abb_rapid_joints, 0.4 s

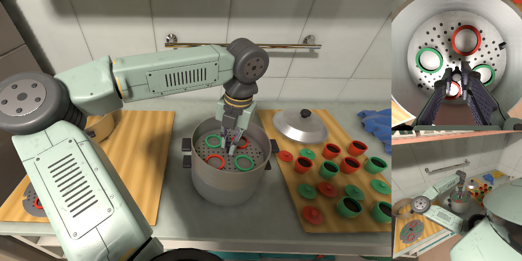R joints -42 111 75 120 65 92 -44, 586 -149 160, 0 1 -100, -59 -80 0, 15. Torso joints 606. Base. Camera 238 -10 560, 72 -9 -69, -12 -99 0
MoveAbsJ [-42.2,110.6,75.3,119.6,64.8,92.2,-44.1], vmax, fine, tool0;
g_MoveTo 15.4;
Set_torso [605.9];
Set_base [0.0,0.0,0.0];

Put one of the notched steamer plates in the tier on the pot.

MoveAbsJ [-42.2,109.5,77.5,121.1,67.0,90.4,-44.6], vmax, fine, tool0;
g_MoveTo 31.6;
